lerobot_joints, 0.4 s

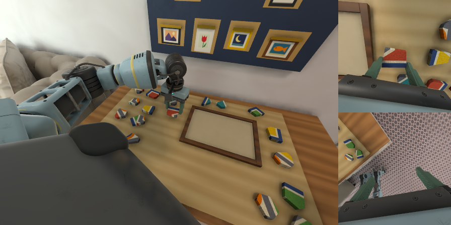R joints 39 122 11 108 126 -96 21, 376 -446 333, 0 0 -100, 0 -100 0, 110. L joints 101 55 -68 99 -102 96 -127, 530 333 61, 1 0 -100, -22 98 0, 61. Torso joints 336. Base. Head 43 46. Camera 196 55 478, 51 48 -71, 68 -73 0
{"right_j1.pos": 38.7, "right_j2.pos": 121.6, "right_j3.pos": 11.4, "right_j4.pos": 107.7, "right_j5.pos": 125.8, "right_j6.pos": -96.3, "right_j7.pos": 21.1, "right_grip.pos": 100, "left_j1.pos": 100.5, "left_j2.pos": 55.5, "left_j3.pos": -67.7, "left_j4.pos": 99.1, "left_j5.pos": -101.5, "left_j6.pos": 95.7, "left_j7.pos": -126.8, "left_grip.pos": 55, "t1.pos": 336.0, "forward.pos": 0.0, "left.pos": 0.0, "turn_left.pos": 0.0, "pan.pos": 42.9, "tilt.pos": 45.6}

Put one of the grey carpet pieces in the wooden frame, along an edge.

{"right_j1.pos": 38.7, "right_j2.pos": 121.6, "right_j3.pos": 11.4, "right_j4.pos": 107.7, "right_j5.pos": 125.8, "right_j6.pos": -96.3, "right_j7.pos": 21.1, "right_grip.pos": 100, "left_j1.pos": 99.8, "left_j2.pos": 47.4, "left_j3.pos": -65.8, "left_j4.pos": 100.6, "left_j5.pos": -103.6, "left_j6.pos": 99.4, "left_j7.pos": -77.2, "left_grip.pos": 53, "t1.pos": 335.9, "forward.pos": 0.0, "left.pos": -0.1, "turn_left.pos": 0.0, "pan.pos": 42.9, "tilt.pos": 45.6}
